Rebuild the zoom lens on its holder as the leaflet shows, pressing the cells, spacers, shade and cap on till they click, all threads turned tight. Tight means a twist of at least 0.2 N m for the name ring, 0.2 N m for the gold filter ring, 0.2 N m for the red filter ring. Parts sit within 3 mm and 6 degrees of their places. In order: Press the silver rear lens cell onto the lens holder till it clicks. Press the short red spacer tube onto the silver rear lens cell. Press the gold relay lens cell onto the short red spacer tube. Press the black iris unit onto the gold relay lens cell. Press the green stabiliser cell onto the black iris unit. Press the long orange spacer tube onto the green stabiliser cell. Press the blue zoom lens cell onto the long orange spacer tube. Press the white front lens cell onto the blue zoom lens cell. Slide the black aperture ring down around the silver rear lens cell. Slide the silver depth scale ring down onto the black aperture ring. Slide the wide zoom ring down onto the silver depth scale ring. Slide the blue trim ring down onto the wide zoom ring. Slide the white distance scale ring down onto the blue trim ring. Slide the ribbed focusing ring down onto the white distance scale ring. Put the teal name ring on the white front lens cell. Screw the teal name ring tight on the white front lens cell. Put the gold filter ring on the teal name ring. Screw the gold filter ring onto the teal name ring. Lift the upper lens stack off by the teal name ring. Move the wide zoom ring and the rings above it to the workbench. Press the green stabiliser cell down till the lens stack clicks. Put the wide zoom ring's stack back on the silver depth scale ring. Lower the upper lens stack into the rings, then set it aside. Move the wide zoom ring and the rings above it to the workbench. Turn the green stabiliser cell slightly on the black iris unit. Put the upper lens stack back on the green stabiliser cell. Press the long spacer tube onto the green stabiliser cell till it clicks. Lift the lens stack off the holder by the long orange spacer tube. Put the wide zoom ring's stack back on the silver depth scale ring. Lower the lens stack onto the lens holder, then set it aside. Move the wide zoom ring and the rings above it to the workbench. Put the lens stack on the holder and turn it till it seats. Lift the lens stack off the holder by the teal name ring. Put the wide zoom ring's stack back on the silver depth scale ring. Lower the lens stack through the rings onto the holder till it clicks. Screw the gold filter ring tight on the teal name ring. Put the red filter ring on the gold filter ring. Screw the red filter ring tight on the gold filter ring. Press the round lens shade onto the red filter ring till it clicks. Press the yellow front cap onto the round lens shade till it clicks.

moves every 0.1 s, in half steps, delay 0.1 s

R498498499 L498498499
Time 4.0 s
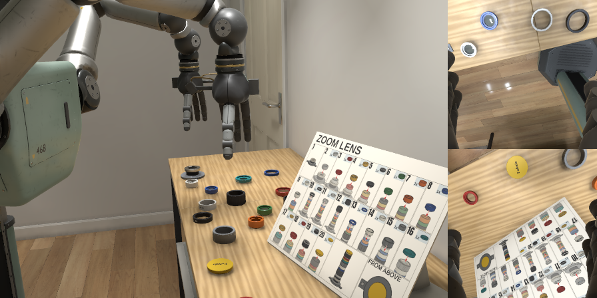C514 R502555489501600500515500599126t500425645i523574647m500574647r477574647e446474436 L472562596501600501485501401126t500576645i523426647m500426647r477426647e400472615

R498496499 L498494499
R497488497e501490504 L498488499e504490499
R495478497e502478501 L497476497e504478501
R495466497e502470501 L495466497e504468501
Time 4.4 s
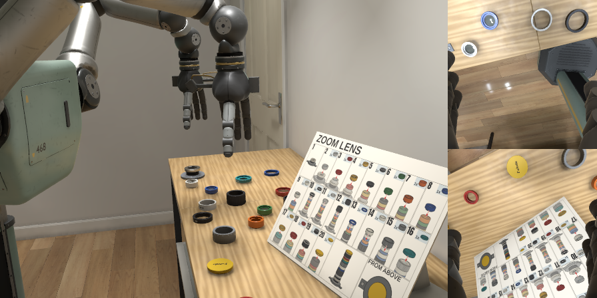C514 R502553489500600500515500599126t500425645i523574647m500574647r477574647e445473436 L472561596501600500485501401126t500576645i523426647m500426647r477426647e400471615

R498458499e501464504 L496458499e504462499
R498450499e499458506 L498450499e503456497
R498448499e499456506 L498448499e503454495
R498452499e499458506 L498450499e503456497
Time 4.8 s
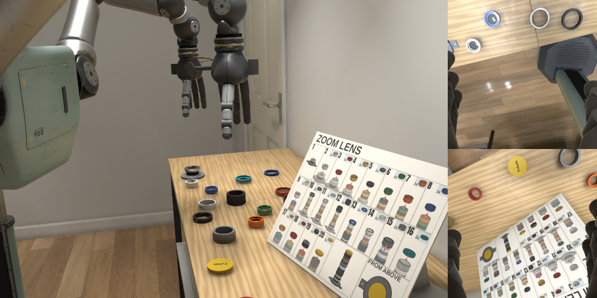C514 R502543489501600500515500599126t500425645i523574647m500574647r477574647e445465436 L472551596501600500485500401126t500576645i523426647m500426647r477426647e399463614

R497456497e501460504 L498454499e504458499
R497458497e501460504 L498458499e504458499
R498460499e503462503 L497460497e506460501
R496460499e503462503 L497460497e506460501
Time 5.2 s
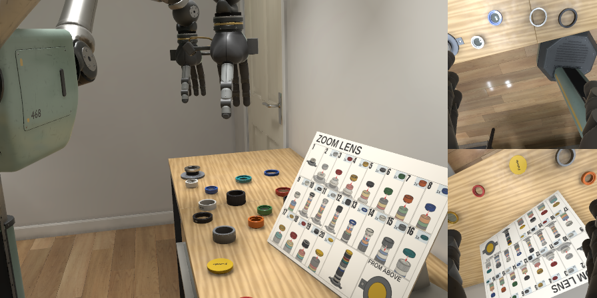C514 R502534489500600500515500599126t500425645i523574647m500574647r477574647e445455436 L472541596501600500485501401126t500576645i523426647m500426647r477426647e399453614

R496458499e501460504 L498456499e504458499
R497460497e503462503 L498458499e504460501
R497458497e503462503 L498458499e504460501
R498458499e501462504 L497458497e504460499
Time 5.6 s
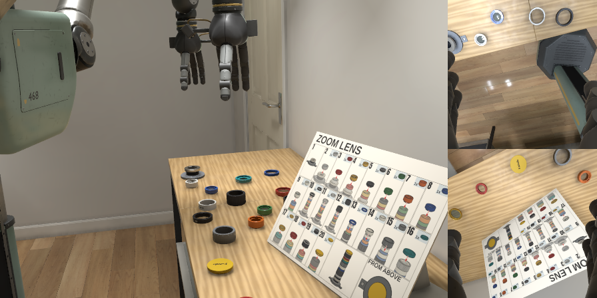C514 R502525489500600500515500599126t500425645i523574647m500574647r477574647e445446436 L472532596501600500485501401126t500576645i523426647m500426647r477426647e399444614

R498460499e501462504 L495460497e504462501
R495458497e501462504 L496458499e504460501
R495458497e503462503 L498458499e504458499
R498460499e503462503 L498458499e506460499
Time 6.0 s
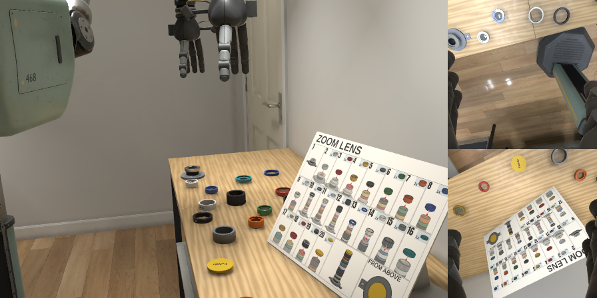C514 R502516489500600500515500599126t500425645i523574647m500574647r477574647e445438436 L472523596501600500485501401126t500576645i523426647m500426647r477426647e399435614

R498458499e501460504 L498456499e504460501
R497458497e501460504 L497458497e504460501
R495460497e503462503 L497460497e504460501
R495466497e504466501 L496466499e507462503
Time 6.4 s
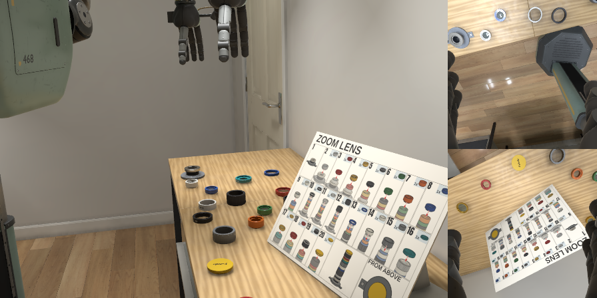C514 R502507489500600500515500599126t500425645i523574647m500574647r477574647e445428436 L472514596501600500485501401126t500576645i523426647m500426647r477426647e399426614

R498476499e506472501 L496474499e507468504
R498486499e505484503 L497486497e507482503
hold
hold
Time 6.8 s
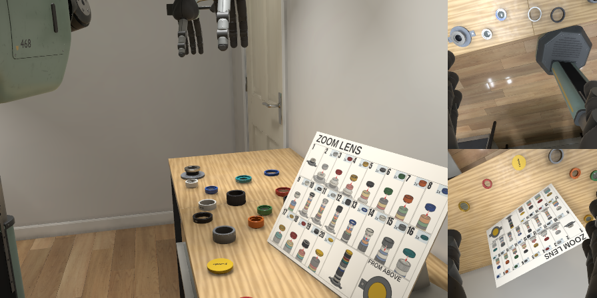C514 R502503489500600500515500599126t500425645i523574647m500574647r477574647e446422436 L472510596501600500485501401126t500576645i523426647m500426647r477426647e400420615

hold
hold
hold
B499502497
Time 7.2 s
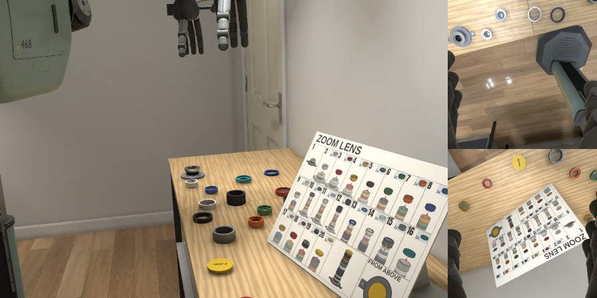C514 R502503489500600500515500599126t500425645i523574647m500574647r477574647e446422436 L472510596501600500485501401126t500576645i523426647m500426647r477426647e400420615

B497508489
B493516477
L497498503 B490525465
B487532455
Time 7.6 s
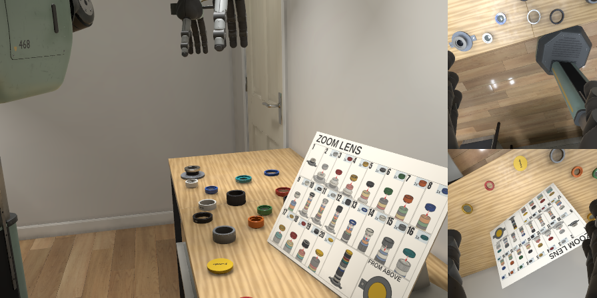C514 R501503487500600501519499598126t500425645i523574647m500574647r477574647e442422437 L475510595501600501482501402126t500576645i523426647m500426647r477426647e403420617

B485540445
B483545438
B481550430
B481552428
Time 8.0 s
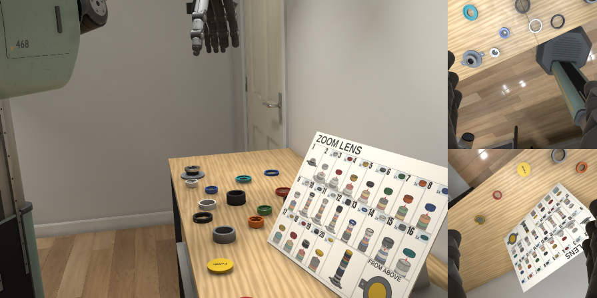C514 R492503484501600500537500593126t500425645i523574647m500574647r477574647e428422444 L488510595501600500464501407126t500576645i523426647m500426647r477426647e419420629

B481555424
B481555424
B481553426
B481551429
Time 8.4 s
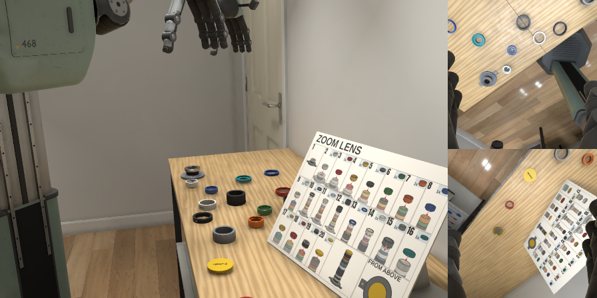C514 R484503483501600500555500584126t500425645i523574647m500574647r477574647e411422458 L502510592501600500446500416126t500576645i523426647m500426647r477426647e444420639

B482548433
B484542440
B486536449
B489528461
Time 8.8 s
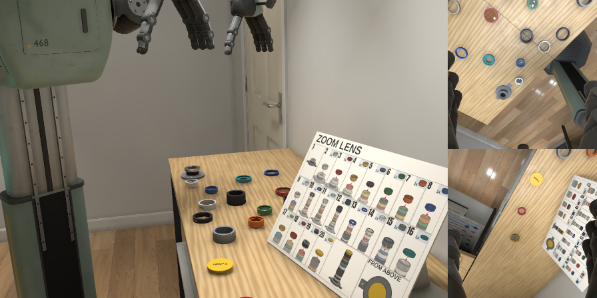C514 R474503482501600500572500569126t500425645i523574647m500574647r477574647e398422473 L516510585501600500428500430126t500576645i523426647m500426647r477426647e468420644

B492521471
B495512482
hold
hold
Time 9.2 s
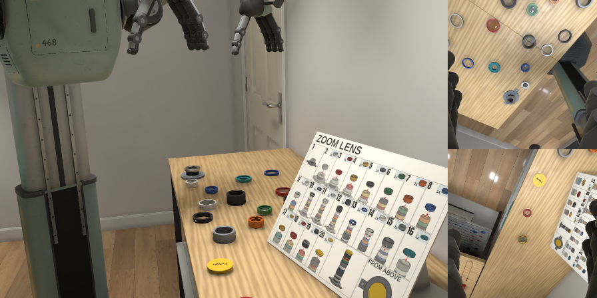C514 R471503483500600500577500564126t500425645i523574647m500574647r477574647e394422480 L521510582500600500423500436126t500576645i523426647m500426647r477426647e479420644

hold
hold
hold
hold
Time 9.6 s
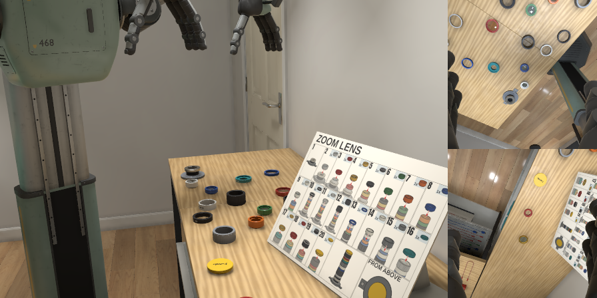C514 R470503482501600500577499564126t500425645i523574647m500574647r477574647e394422480 L520510581501600500423501436126t500576645i523426647m500426647r477426647e479420644

hold
hold
hold
L507524519500484500500t500499500i500501500m500501500r500501500
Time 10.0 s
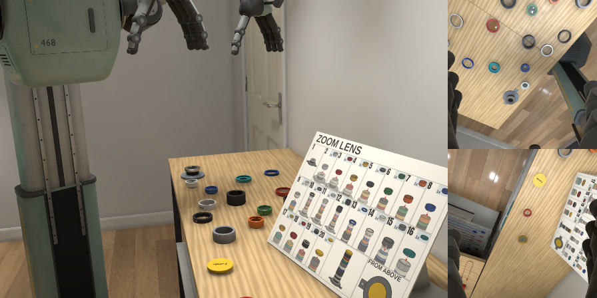C514 R471503483500600500577500564126t500425645i523574647m500574647r477574647e394422480 L520510582501600500423500436126t500576645i523426647m500426647r477426647e479420644

L522552542500468500500t500496500i500504500m500504500r500504500
L535572560500458500500t500492500i500508500m500508500r500508500
L541582568500452498500t500490500i500510500m500510500r500510500
L540588573500448498500t500489500i500510500m500510500r500510500
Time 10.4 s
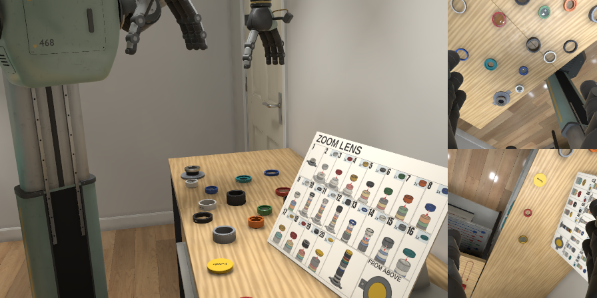C514 R471503482501600500577500564126t500425645i523574647m500574647r477574647e394422480 L526523591500600500441500419120t500570645i523432647m500432647r477432647e482426648

L537586571502446500500t500491500i500510500m500510500r500510500
L537586569502446500500t500493500i500511500m500511500r500511500
L539588569501446498500t500494500i500511500m500511500r500511500
L539586569501448498500t500494500i500511500m500511500r500511500
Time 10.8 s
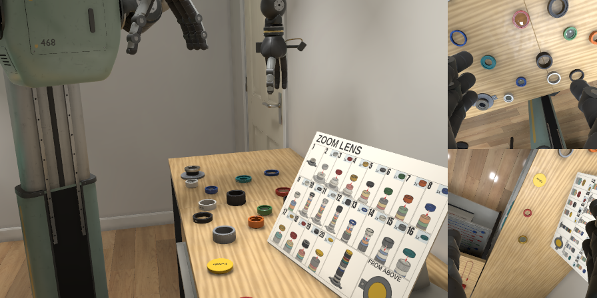C514 R471503482501600500577500564126t500425645i523574647m500574647r477574647e394422480 L536543607500600500479500402097t500560646i523445647m500445647r477445647e487436654

L541586570501448498500t500493500i500511500m500511500r500511500
L541586570501448498500t500492499i500504500m500504500r500504500
L539586571501448498500t500491499i500505500m500505500r500505500
R496498501 L539586571500448498500t500491500
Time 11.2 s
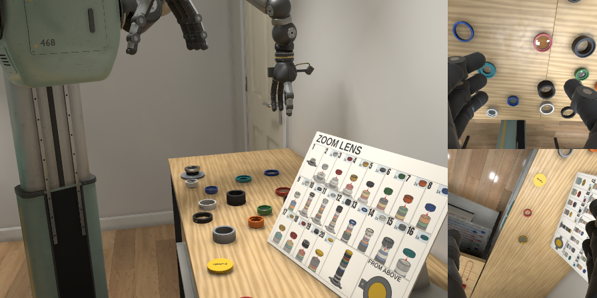C514 R471503482501600500577500564126t500425645i523574647m500574647r477574647e394422480 L546562622500600500519500402080t500553645i523455647m500455647r477455647e492446656

L539586571500448498500t500499500
L541586570501446498500t500489499i500508499m500508499r500508499
L541586570501448498500t500499500i500501500m500501500r500501500
L541584568501450498500t500497500
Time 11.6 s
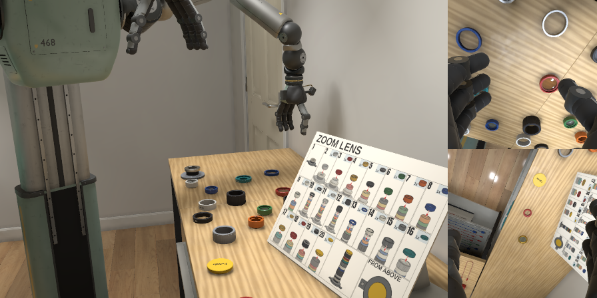C514 R471503482501600500577500564126t500425645i523574647m500574647r477574647e394422480 L555582638500600500556500417067t500545645i523461646m500461646r477461646e498460656

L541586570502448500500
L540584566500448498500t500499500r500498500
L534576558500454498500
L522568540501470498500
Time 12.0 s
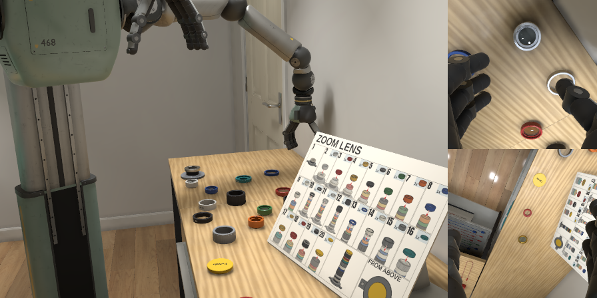C514 R471503482501600500577500564126t500425645i523574647m500574647r477574647e394422480 L565601653500600499583500444068t500545645i523459647m500459647r477459647e504478653

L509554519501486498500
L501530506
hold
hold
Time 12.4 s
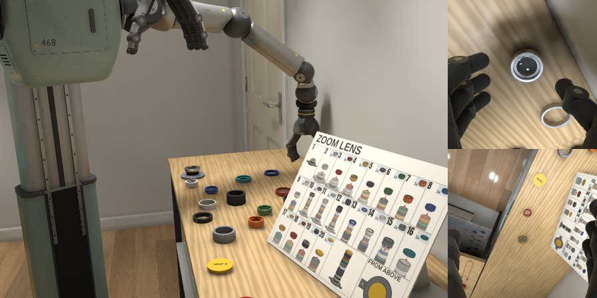C514 R471503482501600500577500564126t500425645i523574647m500574647r477574647e394422480 L567612657500600499588500453068t500544645i523459647m500459647r477458647e507491649

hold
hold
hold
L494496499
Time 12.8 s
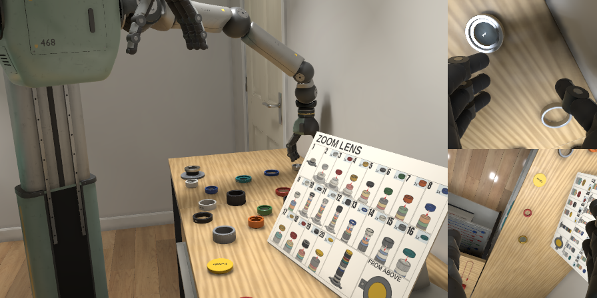C514 R471503482501600500577500564126t500425645i523574647m500574647r477574647e394422480 L567612657500600500588500453068t500544645i523459647m500459647r477458647e507491649

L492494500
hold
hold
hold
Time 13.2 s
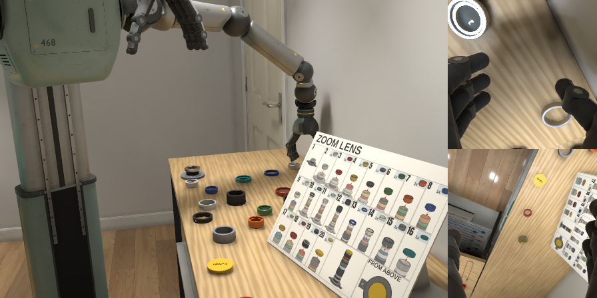C514 R471503482500600500577500564126t500425645i523574647m500574647r477574647e394422480 L567611657500600500588500453068t500544645i523459647m500459647r477458647e506490650

hold
L484490526
L470482556
L463478577500498500500
L460482582
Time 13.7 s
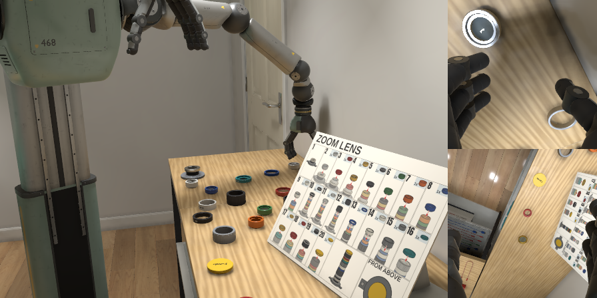C514 R471503482500600500577500564126t500425645i523574647m500574647r477574647e394422480 L565610661500600500588500453068t500544645i523459647m500459647r477458647e505486651

L469502559500500500500
L484522528
L494520508
L497506503
